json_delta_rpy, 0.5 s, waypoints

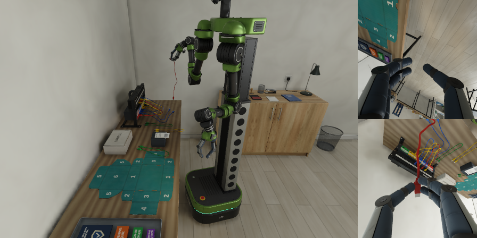R 247 -609 1349, 58 -4 -81, -35 89 -30, 6, tips 0 -13 145, 12 10 146, -12 12 147. L 282 428 991, 33 34 -88, -94 6 -33, 22, tips 0 20 146, 12 -19 147, -12 -19 147. Base. Camera 636 1280 1706, -20 -86 -46, -97 23 -1

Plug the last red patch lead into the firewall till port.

{"right": {"position": {"x": -0.6, "y": -1.0, "z": -0.2}, "rotation": {"roll": 0.1, "pitch": 0.0, "yaw": 0.0}, "grip": 0.00, "thumb": {"thumb_x": 0.0, "thumb_y": 14.5, "thumb_z": -6.3}, "index": {"index_x": 0.0, "index_y": -11.6, "index_z": -4.9}, "middle": {"middle_x": 0.0, "middle_y": -14.0, "middle_z": -6.0}}, "left": {"position": {"x": -0.7, "y": -0.7, "z": 0.4}, "grip": 0.17, "thumb": {"thumb_x": 0.0, "thumb_y": -0.4, "thumb_z": 0.2}, "index": {"index_x": 0.0, "index_y": 0.8, "index_z": -0.7}, "middle": {"middle_x": 0.0, "middle_y": 0.8, "middle_z": -0.7}}, "base": {"forward": 30.4, "left": 123.7, "turn_left": 0.2}}
